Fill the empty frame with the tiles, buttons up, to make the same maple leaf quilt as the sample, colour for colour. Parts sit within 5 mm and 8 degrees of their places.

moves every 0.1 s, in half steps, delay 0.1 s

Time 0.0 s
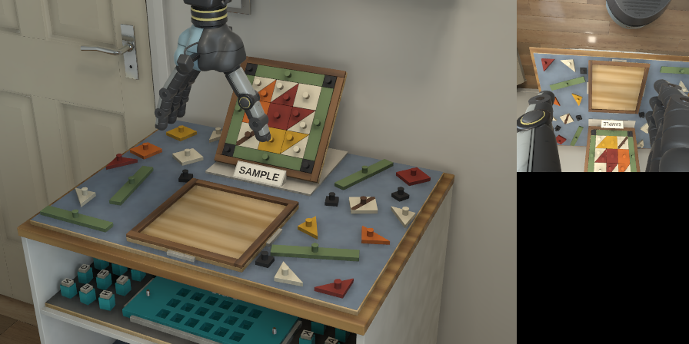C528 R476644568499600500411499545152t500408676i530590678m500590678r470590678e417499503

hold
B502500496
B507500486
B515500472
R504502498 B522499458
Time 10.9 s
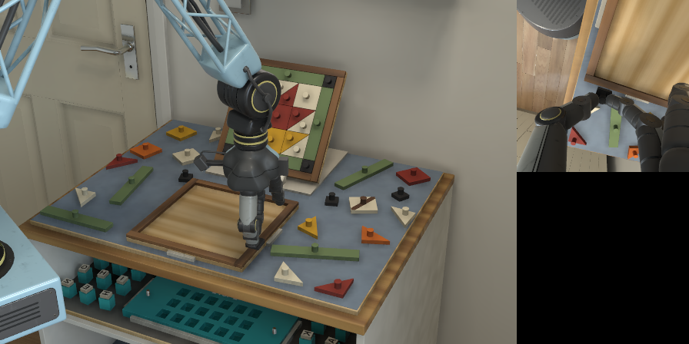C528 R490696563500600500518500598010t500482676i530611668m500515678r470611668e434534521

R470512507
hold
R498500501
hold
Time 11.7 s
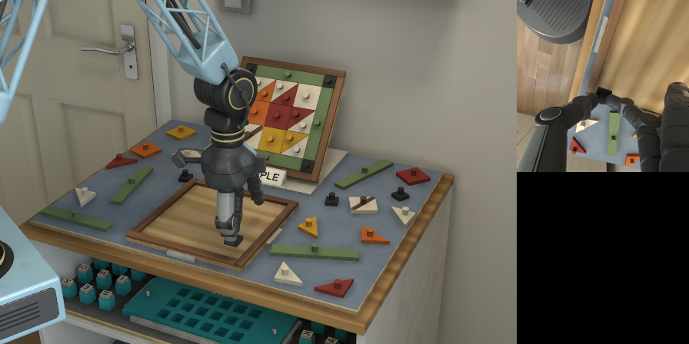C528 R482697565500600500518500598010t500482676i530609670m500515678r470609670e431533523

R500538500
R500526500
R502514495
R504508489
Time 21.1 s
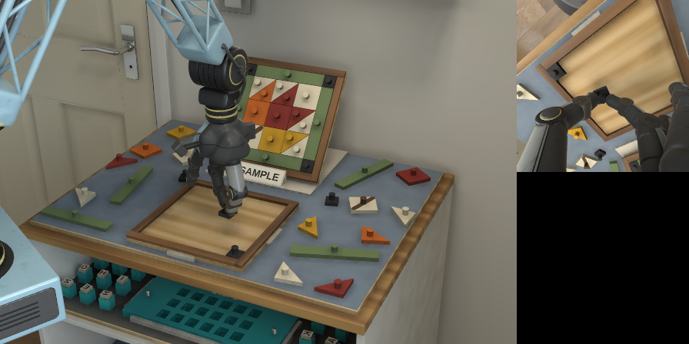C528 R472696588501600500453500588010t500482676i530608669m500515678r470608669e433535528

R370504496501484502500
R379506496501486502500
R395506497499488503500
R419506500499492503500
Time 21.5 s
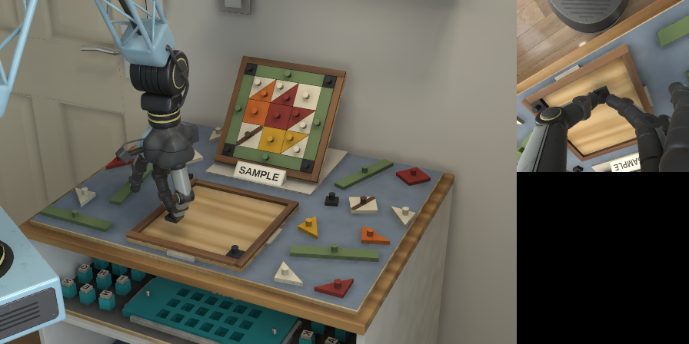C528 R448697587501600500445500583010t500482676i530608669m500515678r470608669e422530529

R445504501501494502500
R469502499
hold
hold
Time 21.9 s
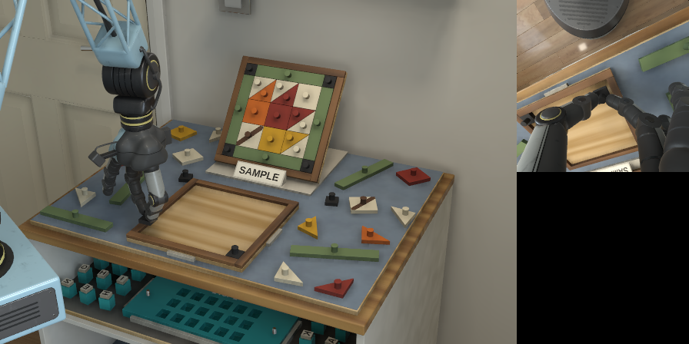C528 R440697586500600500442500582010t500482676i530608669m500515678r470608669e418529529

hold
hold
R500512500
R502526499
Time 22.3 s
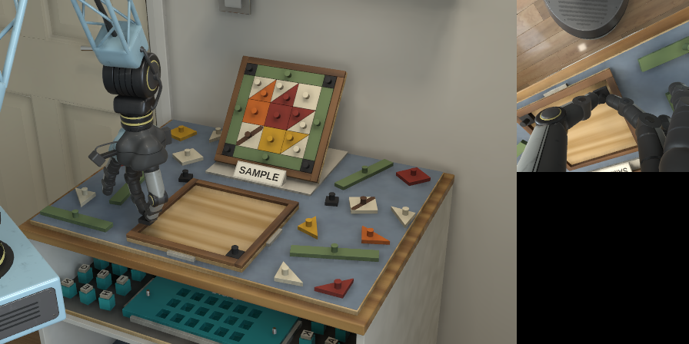C528 R440697587500600500442500582010t500482676i530608669m500515678r470608669e419530529

R502532499
R499526498
R494514496
R491508495
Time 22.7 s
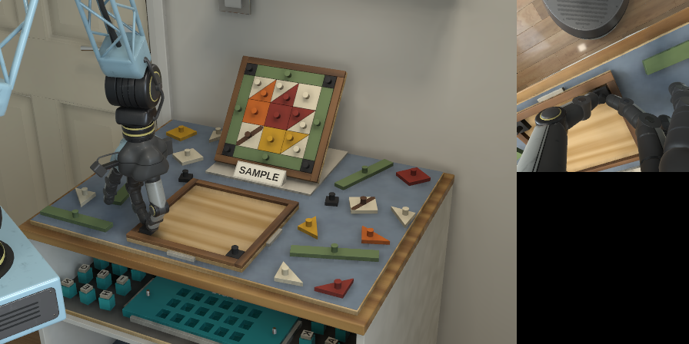C528 R440703586500600500442500582010t500482676i530608669m500515678r470608669e423532533

R492504497
R496506500
hold
hold
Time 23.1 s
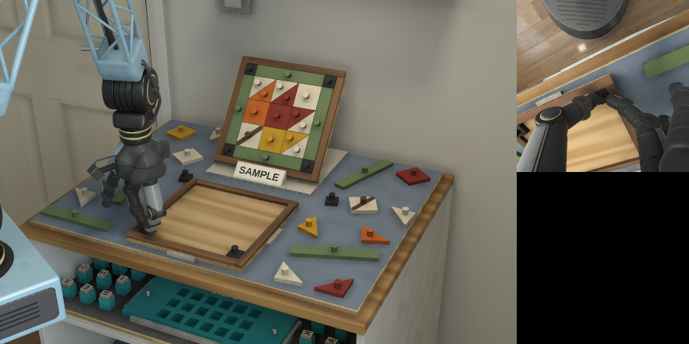C528 R439704586500600500443500582010t500481676i530608669m500514678r470608669e423532535

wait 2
Rt500502499m500497499
R500502500t500499500m500499500
Rm500501500
Rt500499500
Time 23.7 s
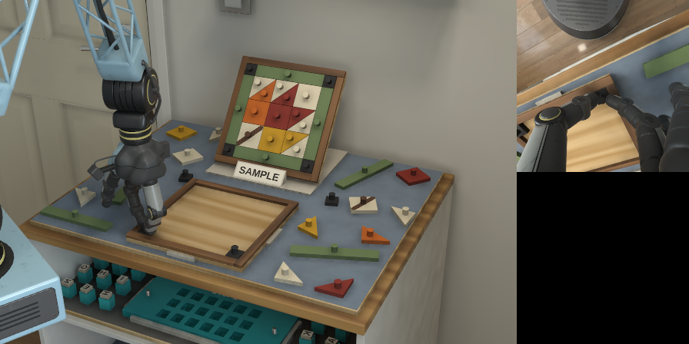C528 R439704586500600500443500582010t500481676i530608669m500514678r470608669e423532535

R502502499t500499500m500502500
Rt500498500m500502500
Rt500495500m500505500
Rt500494500m500505500
Rm500505500
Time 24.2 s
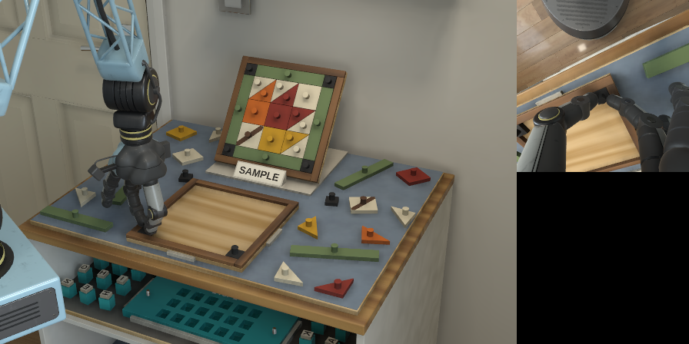C528 R439704586500600500443500582013t500480676i530608669m500516678r470608669e423532535

Rt500495501m500504501
hold
Rm500499500
hold
hold
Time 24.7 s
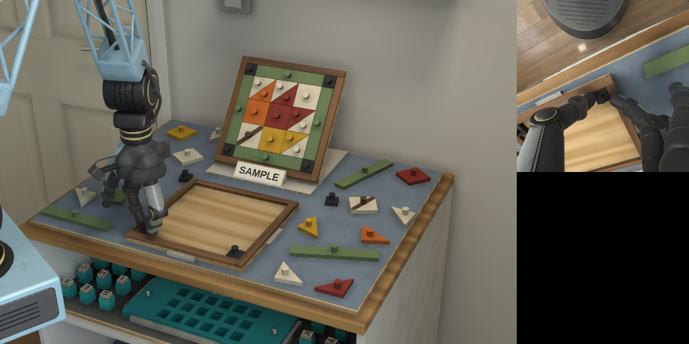C528 R439704586500600500443500582022t500476676i530608669m500521678r470608669e423532535

R500494500
R500480500
R498470501t500501500i500505497m500501500r500505497
R494466501500504500500t500503500i500510493r500510493
R487474506500510500500i500512491r500513491
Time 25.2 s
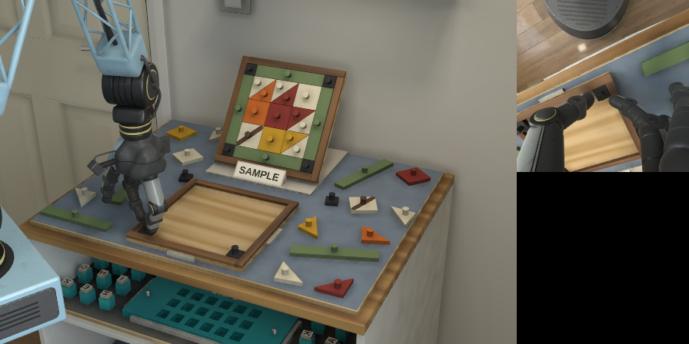C528 R439700586500600500443500582023t500474676i530610668m500520678r470610668e419530531

R475486512498522501500i500511492
R457498522498536501500i500508494r500507495
R439500530500552500500r500505496
R425500534500560500500
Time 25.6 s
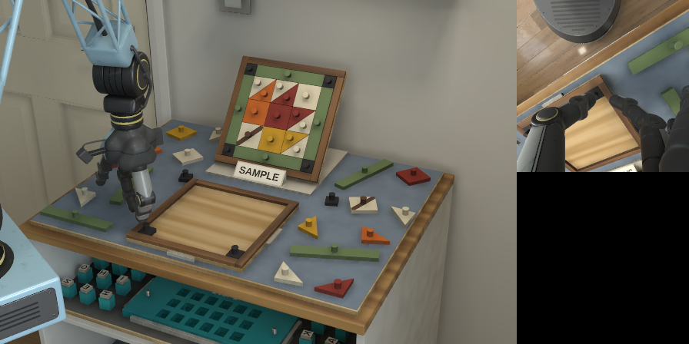C528 R434698588500600500456500590021t500477676i530623659m500521678r470621660e415529532

R424500535501564502500i500501499
R425502537501564502500
R426502536501562502500
R425502534501562502500
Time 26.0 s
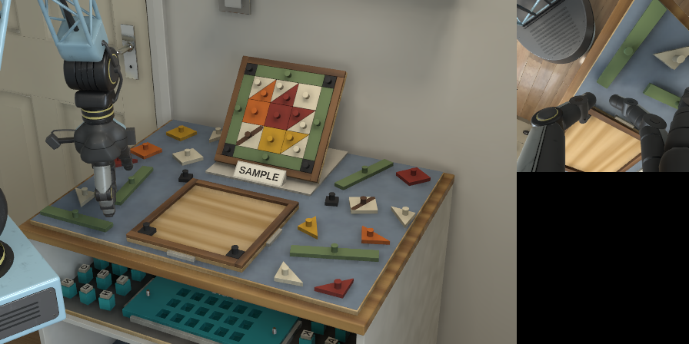C528 R417698596500600499504501600021t500477676i530624658m500521678r470624657e405529540

R431504532501558502500
R438506528501552502500
R453506522501538502500
R472504515502526499500
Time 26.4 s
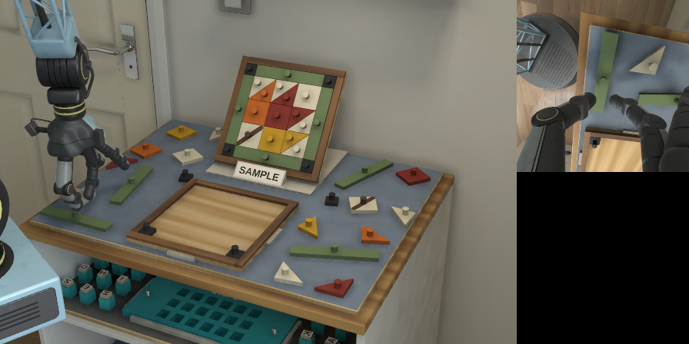C528 R405698602500600499539501592021t500477676i530623658m500521678r470624657e400529544

R485502507502514499500
hold
R500500500
hold
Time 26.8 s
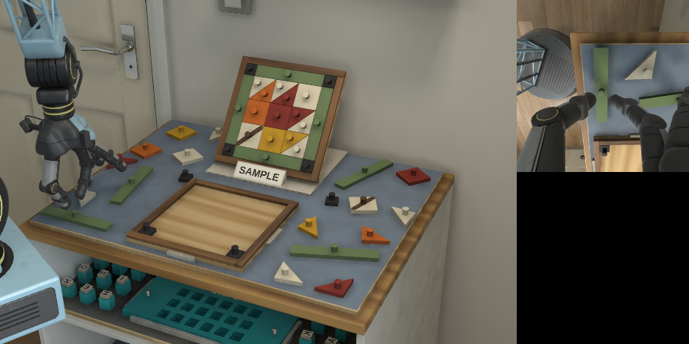C528 R400699604501600500550500587021t500477676i530623658m500521678r470624657e397530546

R500502500
R501514497
R505530496t500502500m500499500
R503536497t500506500m500495500
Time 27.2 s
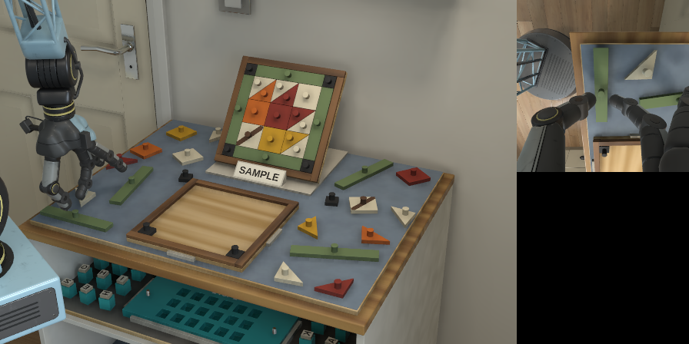C528 R401700604500600500550500587021t500477676i530623658m500521678r470624657e398530547

R501532497
R499520498t500506500m500495500
R500510500t500506500m500495500
Rt500502499m500499499
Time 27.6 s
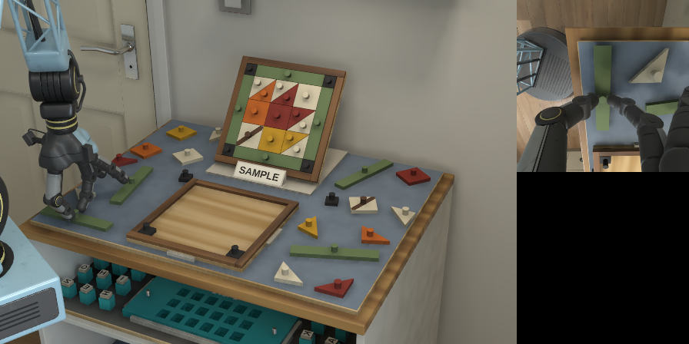C528 R401707603500600500550500587011t500482676i530623658m500517678r470624657e399533554

Rt500504498i500499501m500495498r500497503
Rt500503498i500496503r500493506
Rt500504499i500495505m500493498
R502490499i500495504r500494505
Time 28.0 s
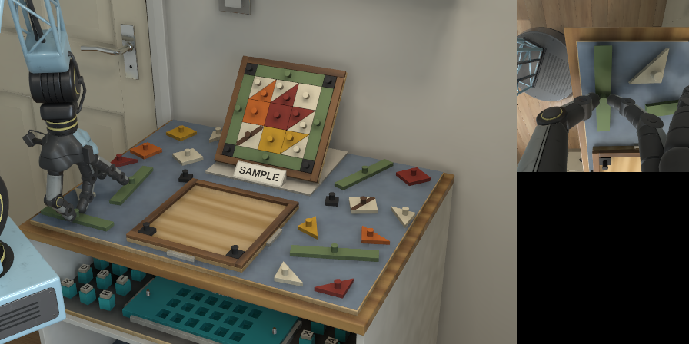C528 R401707604500600500550500587010t500483676i530622659m500517678r470622659e399533554

R502476499i500494505r500495504
R504464498i500496503r500495504
R505458496
R522456490
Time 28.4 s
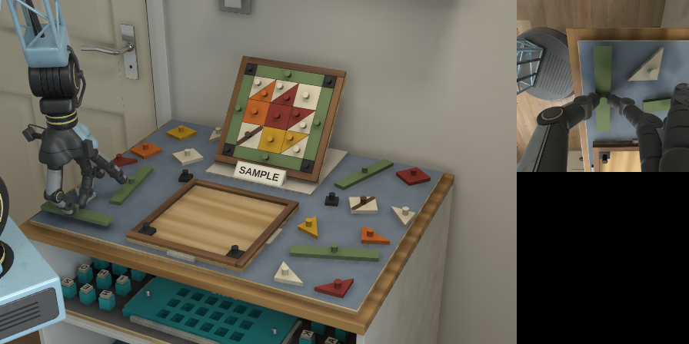C528 R402702603500600500550500587010t500483676i530614666m500516678r470614666e398530547

R542458481r500500499
R567474469
R587490460r500500499
R604500452r500495503
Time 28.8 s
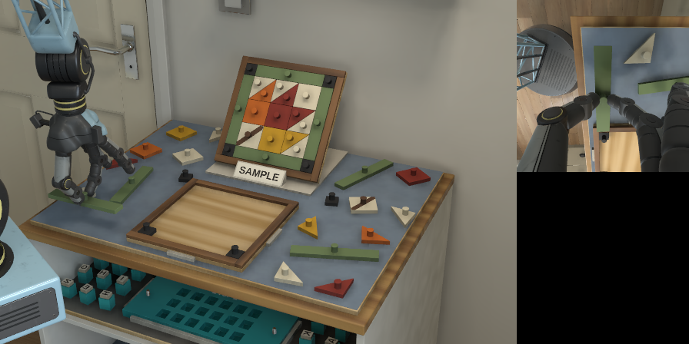C528 R411695599500600500550500587010t500483676i530612668m500516678r470613666e400527538

R608500448
R610502447
R610502447
R613504448
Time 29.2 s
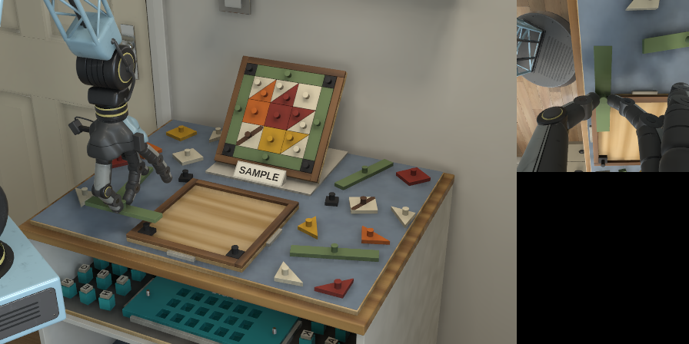C528 R433695589499600501550500587010t500483676i530612668m500516678r470608669e408527533

R611504449
R598506455
R581508461
R557506471
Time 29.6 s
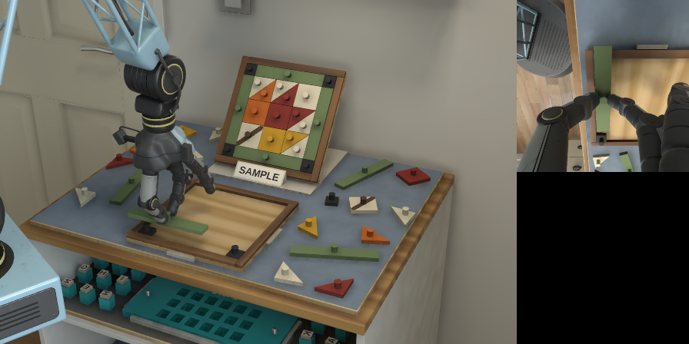C528 R454696579499600501550500587010t500483676i530612668m500516678r470608669e417529530

R538504482
R520502491
hold
hold
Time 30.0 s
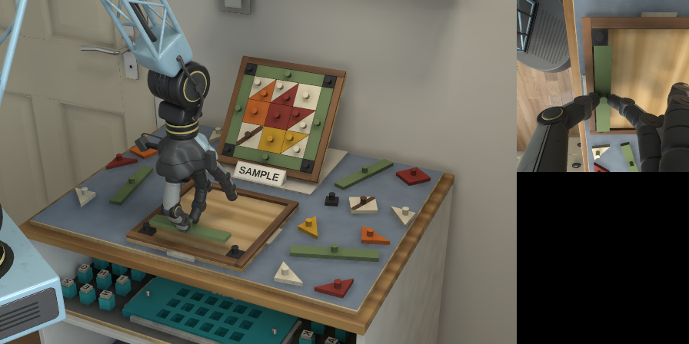C528 R462697575499600501550500587010t500483676i530612668m500516678r470608669e419530530

R498500501499502498500
hold
hold
R499516498502498504500
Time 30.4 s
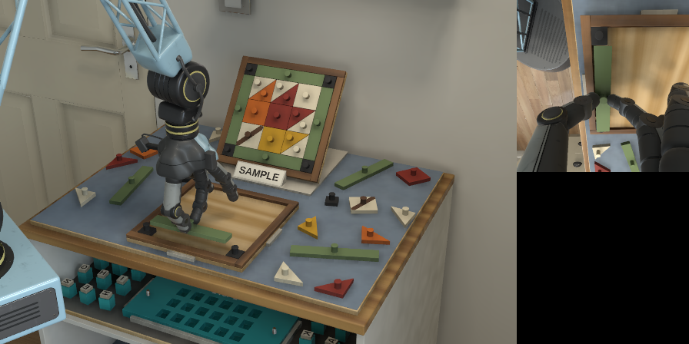C528 R461697576500600500551500586010t500483676i530612668m500516678r470608669e419530530

R500532496504498509500
R502534495505500511500
R503522497503500507500
R503510497
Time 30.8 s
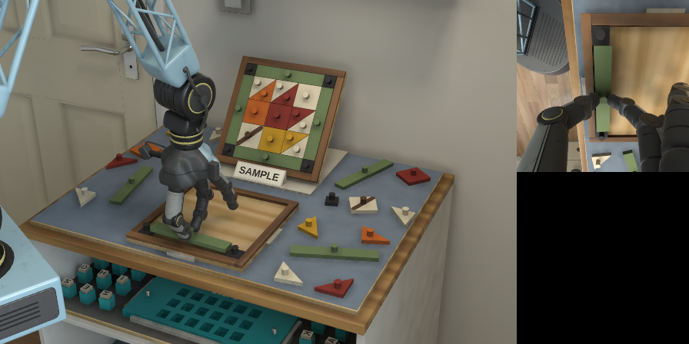C528 R461702575495600502550500587010t500483676i530612668m500516678r470608669e425532531

R505506497
R504504498498500496500
R500504500497500493500
R495504498496500491500
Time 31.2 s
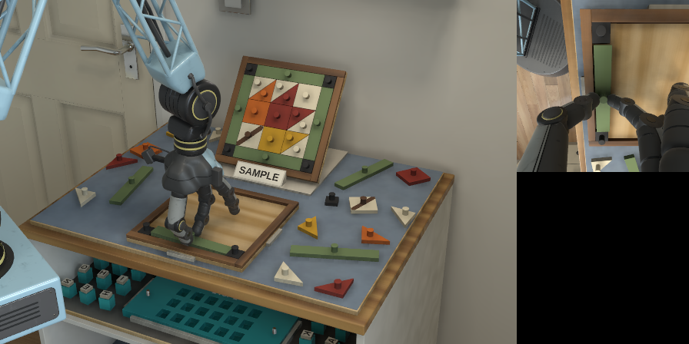C528 R462704575495600502550500587010t500483676i530612668m500516678r470608669e427533532

R494502496497500493500t500503499r500501500
R494504496i500504497m500494498r500501499
R497506497r500502499
hold
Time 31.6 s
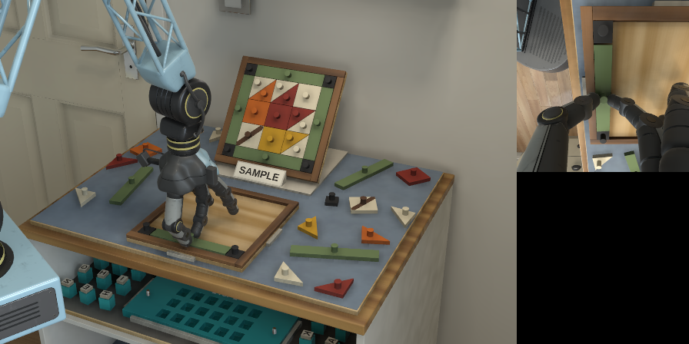C528 R461704574500600500550500587010t500484676i530613667m500517679r470609669e424533534

R499506498
Rm500492497r500499500
Rr500498501
R500500500
hold
hold
hold
R500500500
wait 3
Ri500501499
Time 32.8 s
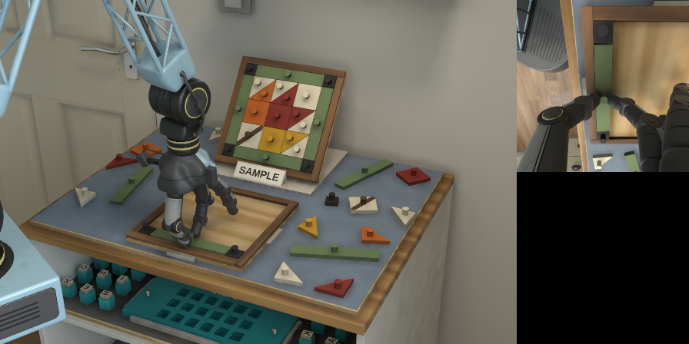C528 R461704574499600500550500587010t500484676i530614666m500517678r470608669e424533534

R500502500t500501500m500497499
R499506498t500499500i500501500m500501500
hold
Rt500498500
R500506500i500501499m500500499
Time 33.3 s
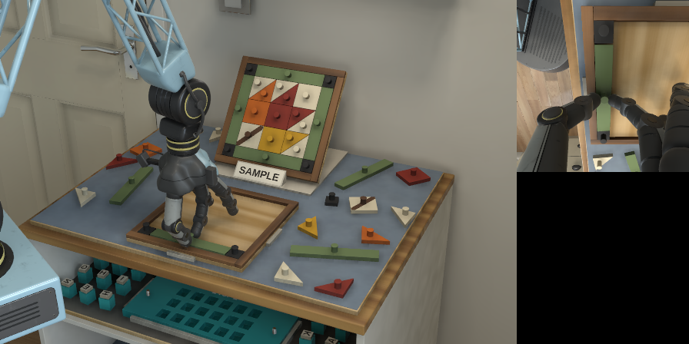C528 R461704574499600500550500587011t500484675i530613667m500519679r470608669e425533534

Rt500496501m500501500
Rt500493501m500504500
Rt500492501m500504500
Rt500491502m500503500
Rt500491502m500500499
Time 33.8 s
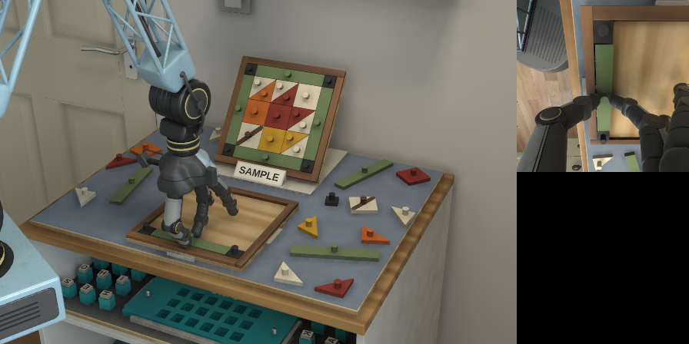C528 R461705574499600500550500587015t500483674i530614666m500522679r470608669e425533534

Rt500491503m500499500
Rt500491503
hold
Rt500491503m500499500
R499494498
R499480498
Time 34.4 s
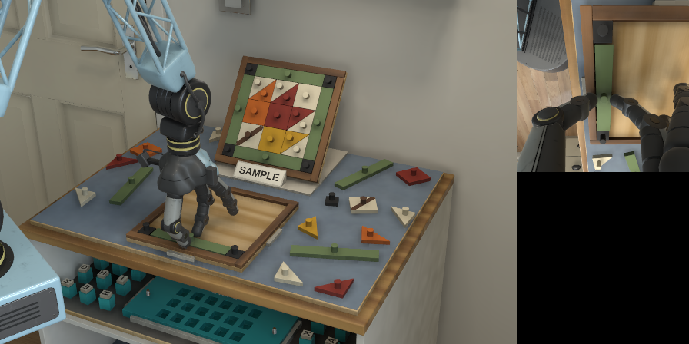C528 R461704574499600500550500587020t500479675i530614666m500522678r470608669e425533534

R502468499t500496501i500502499r500502499
R505464502t500503499i500506496r500509494
R518474510500502500500t500505499i500508494r500512491
R534486522500506500500t500505499i500507494r500512491
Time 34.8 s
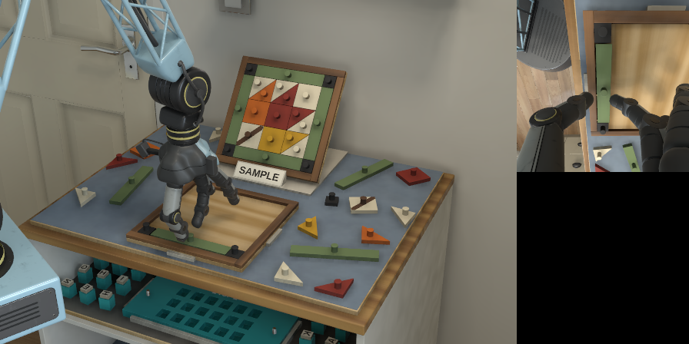C528 R462698574500600500550500587025t500473677i530618663m500521678r470613666e421531531

R558498535500510500500t500503499r500509493
R581500547500514500500i500504497
R598500556500518500500r500503498
R608500563500518500500
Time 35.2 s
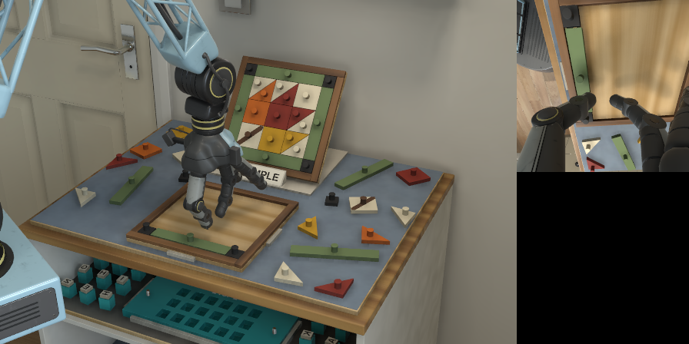C528 R475697582499600500557500582021t500477676i530624658m500521678r470624658e426533534

R611500564500518500500i500501499
R612500563501520497500r500501499
R612500561501520497500
R611500564501518497500
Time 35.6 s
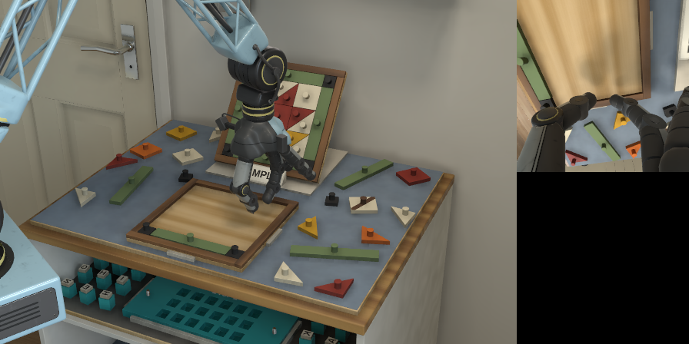C528 R498698595499600500568501574021t500477676i530623658m500521678r470623659e438542542

R611502564501518497500i500502498m500499500
R611504564501520497500
R599504558502518499500
R587506550502514499500
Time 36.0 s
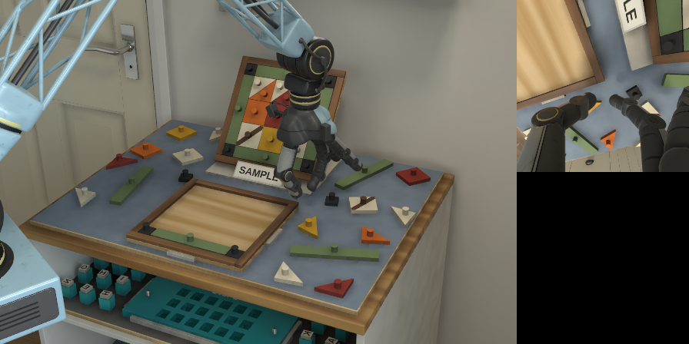C528 R523698610499600499578501563020t500477676i530623659m500521678r470623658e453556554

R567504535501510497500
R545504526501508497500
R525502515
hold
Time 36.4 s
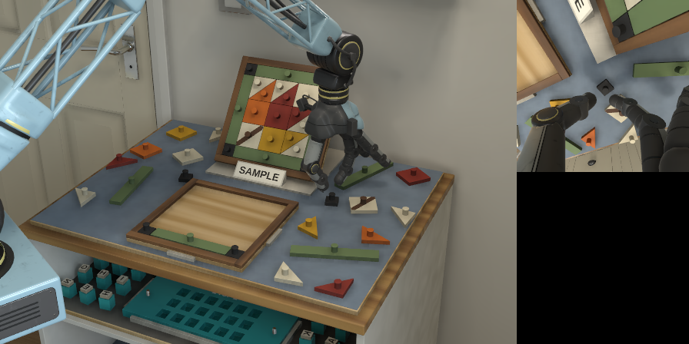C528 R533699616499600500582501558020t500477676i530623659m500520678r470623658e458564558

hold
hold
R498502501
R499518503
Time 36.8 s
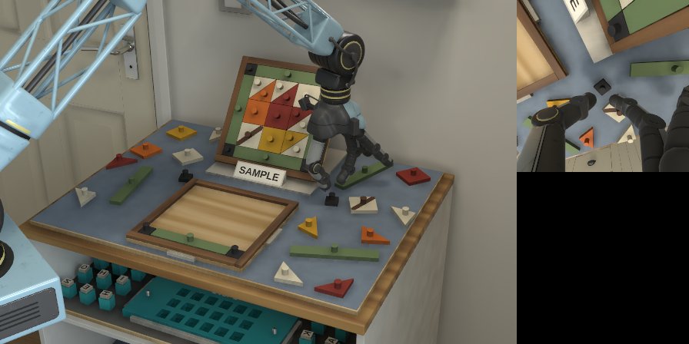C528 R534699616500600500581500558020t500477676i530623659m500520678r470623658e458564558

R498534505t500502500i500502498m500498500
R499540503t500505500m500495500
R498532501m500495500
R499518498t500505500m500495500
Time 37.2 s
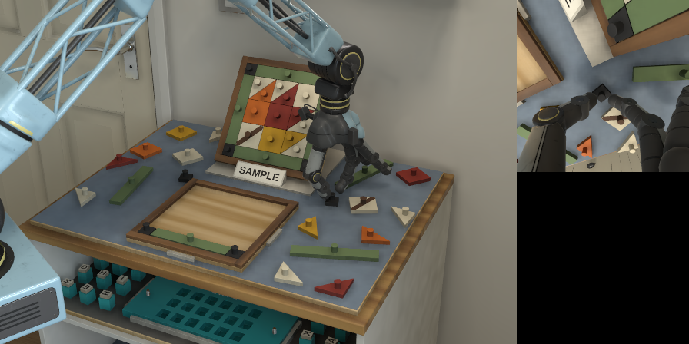C528 R533705616500600500581500558015t500480676i530622659m500518678r470623658e460566560

R500510500t500505500m500494500
Rt500501499m500498499r500501499
Rt500504498i500500499m500495498r500499501
Ri500497502r500496503
R500502500i500496503r500495504
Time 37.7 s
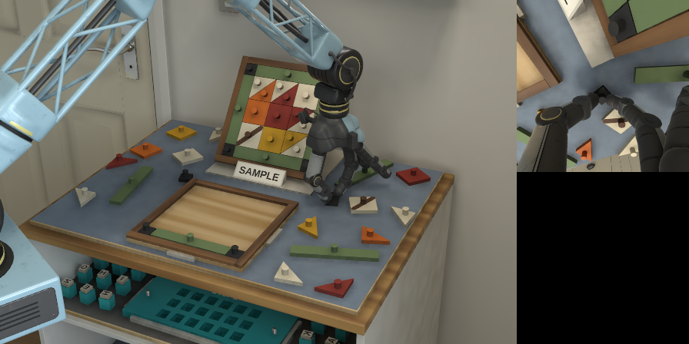C528 R533707616500600500581500558010t500481676i530620661m500515678r470622659e460567560

R500490500i500498502r500495504
R498478501t500503499r500493505
R496464500
R489456496500502500500
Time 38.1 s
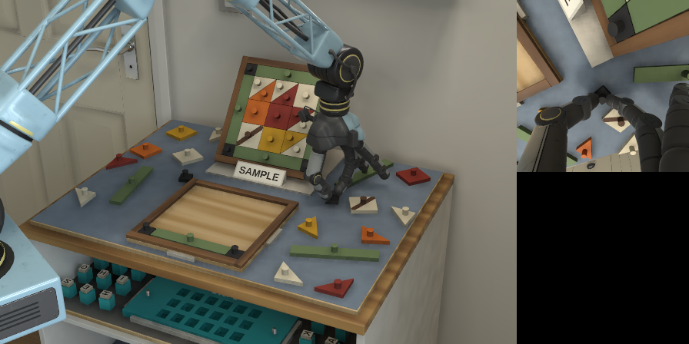C528 R533704616500600500581500558010t500482676i530615666m500515678r470615665e459565559

R476454491500508500500i500500499r500495503
R455460483500514500500r500495503
R427474476500520500500
R407490470500526500500
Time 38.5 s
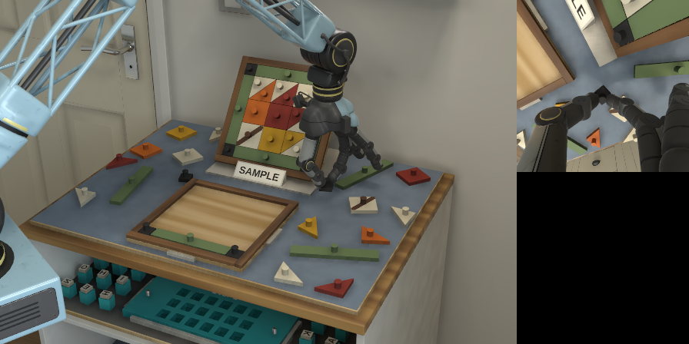C528 R528697615500600500584500554010t500482676i530612667m500515678r470610668e454559557

R405502471500526500500
R418508474499522503500
R442510478499516503500
R461510487499510503500
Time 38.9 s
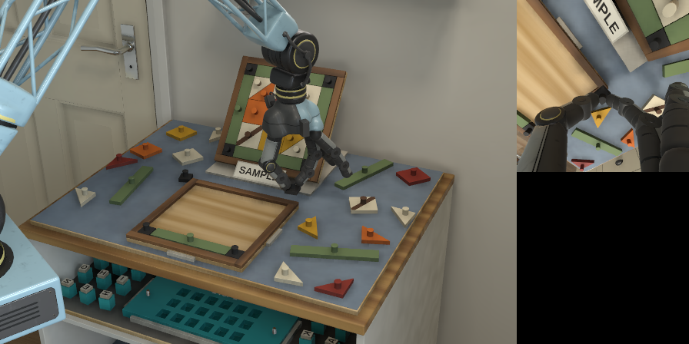C528 R509696608500600500593500537010t500482676i530609669m500515678r470608669e441549554

R480504496500506500500
R493502499
hold
R502500499
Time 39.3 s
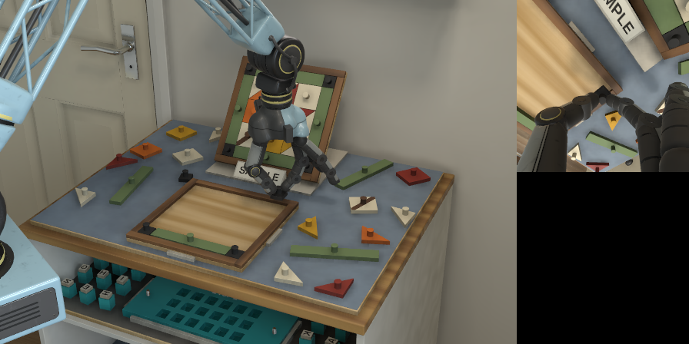C528 R505697607500600500594500533010t500482676i530609669m500515678r470608669e439548554

R500504500
R497516499
R496528500500502500500
R497530499
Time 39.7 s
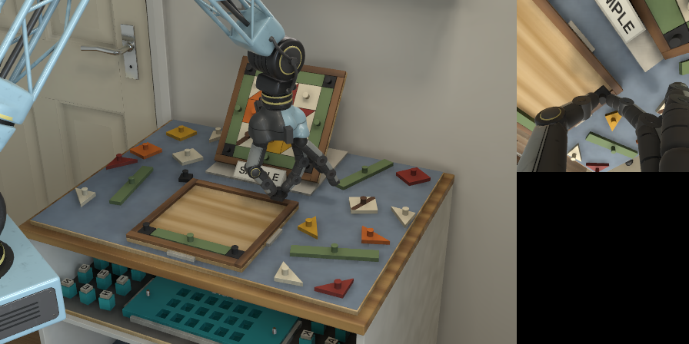C528 R505699607500600500594500533010t500482676i530609669m500515678r470608669e440549555

R500524500
R505514502
R511510504
R508506503
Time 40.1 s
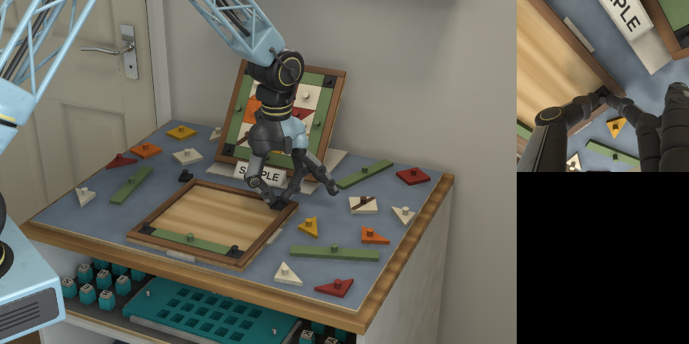C528 R505703607500600500595500533010t500482676i530609669m500515678r470608669e442550557

R504506500
hold
hold
hold
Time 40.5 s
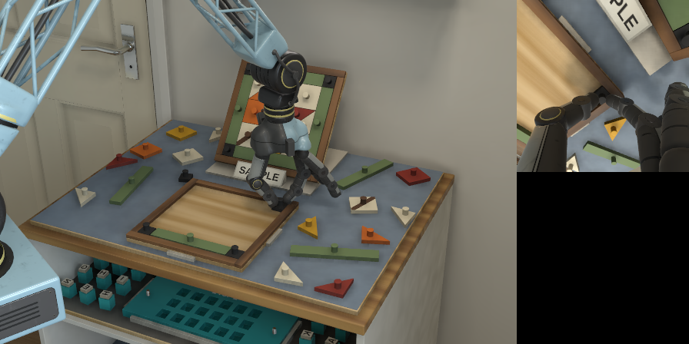C528 R506705607500600500595500533010t500481676i530609669m500514678r470608669e443551557

Rt500503499i500505497m500497499
Rt500501500i500502499m500499500
R500500500t500499500i500499500m500501500
Ri500498501
Rt500499500i500498501m500501500
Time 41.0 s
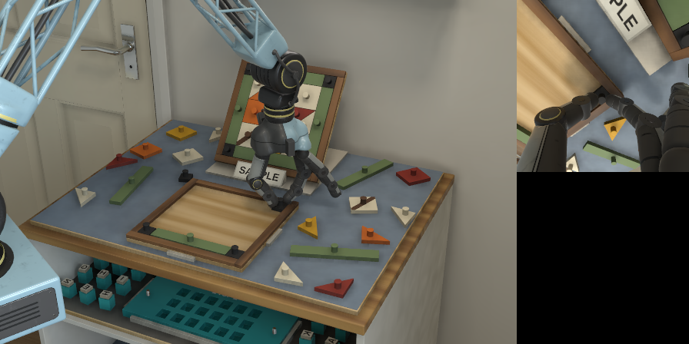C528 R506704607500600500595500533012t500480676i530610669m500515678r470608669e443551557

Rt500499500i500501500m500501500
Rt500497500m500504500
Rt500496500m500505500
Ri500498501m500504500
Rt500499500i500499501m500501500
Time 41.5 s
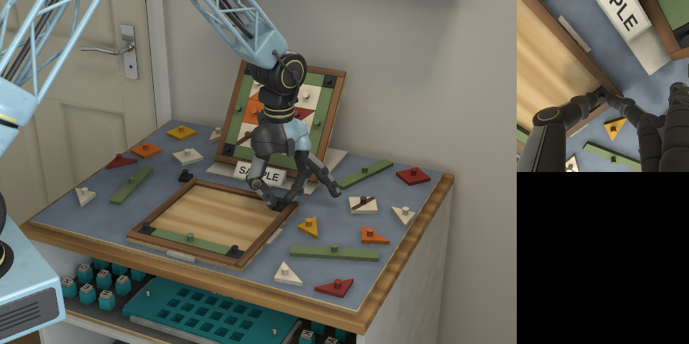C528 R506705607500600500595500533017t500478676i530610669m500518678r470608669e443551557

Rt500501500i500502499m500501500r500502499
Ri500509493r500509494
Ri500510493r500512492
Ri500510492r500512491
Rr500508493
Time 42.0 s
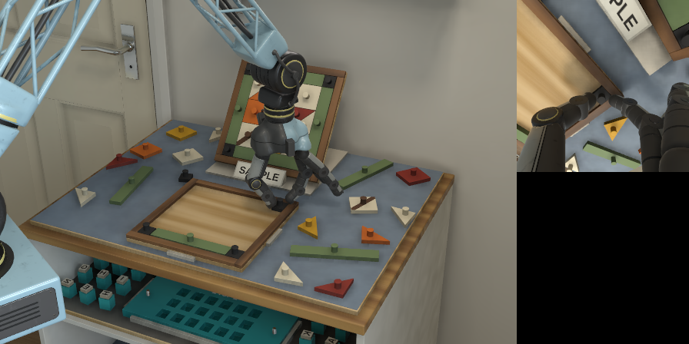C528 R506705607500600500595500533019t500477676i530615665m500520678r470618663e443551557

R500488500i500507494r500504496
R500474500i500505496r500505496
R503466497500498500500r500503497
R505468491500496500500r500505496
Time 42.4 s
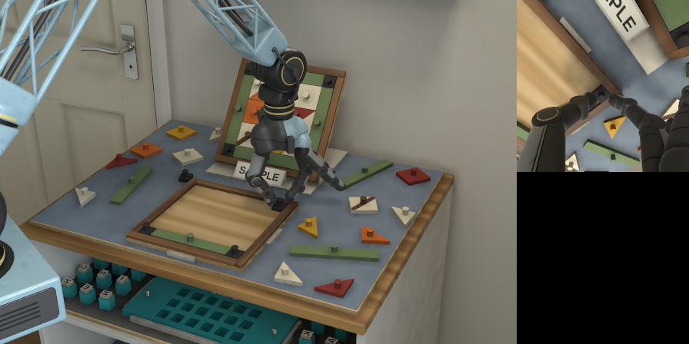C528 R506701607500600500595500533019t500477676i530624658m500520678r470622660e441549556

R512480479498488501500i500501499
R521490464498478501500
R534500440500466500500
R544500423500456500500i500502498
